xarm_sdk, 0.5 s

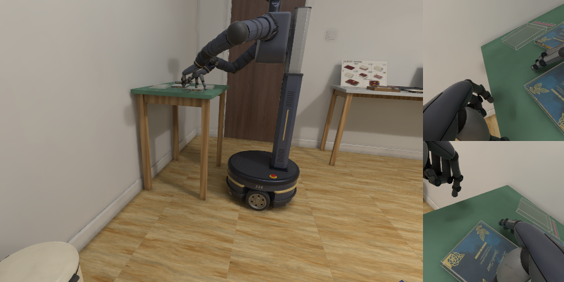R 502 123 795, -1 23 -97, 93 36 8, 96, tips 18 -19 120, 24 129 111, 4 133 117, -15 130 111, -37 121 88. L 488 274 825, 5 -20 -98, -99 -15 -3, 44, tips 15 -6 125, 15 -87 125, 6 -44 74, -10 -40 66, -21 -39 60. Base. Camera -19 1538 956, 25 -91 -34, -96 -28 4
right.set_servo_cartesian([502.5, 122.8, 795.3, 175.5, -12.2, 112.3])
right.set_gripper_position(850)
right.move_thumb(18.2, -19.3, 120.2)
right.move_index(23.8, 128.9, 111.5)
right.move_middle(4.3, 133.4, 117.5)
right.move_ring(-15.1, 130.3, 110.8)
right.move_little(-36.9, 121.4, 87.8)
left.set_servo_cartesian([488.4, 273.9, 825.0, -178.5, -11.7, -81.7])
left.set_gripper_position(391)
left.move_thumb(15.3, -6.2, 124.6)
left.move_index(14.7, -86.9, 125.0)
left.move_middle(6.4, -43.8, 74.2)
left.move_ring(-9.7, -39.9, 66.1)
left.move_little(-21.2, -38.8, 59.7)
base.move(0.0, 0.0, 0.0)

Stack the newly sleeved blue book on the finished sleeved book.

right.set_servo_cartesian([508.6, 116.5, 818.2, 175.0, -12.7, 112.2])
right.move_thumb(17.7, -19.6, 120.1)
right.move_index(23.6, 128.4, 112.3)
right.move_middle(4.4, 133.5, 117.4)
right.move_ring(-15.1, 130.3, 110.1)
right.move_little(-37.0, 122.1, 86.9)
left.set_servo_cartesian([493.1, 268.8, 825.2, -178.5, -11.7, -81.7])
left.set_gripper_position(387)
left.move_thumb(15.6, -7.1, 124.3)
left.move_index(14.7, -87.0, 125.0)
left.move_middle(6.4, -43.8, 74.3)
left.move_ring(-9.7, -39.8, 66.0)
left.move_little(-20.6, -38.9, 59.7)
base.move(0.1, 0.0, 0.0)
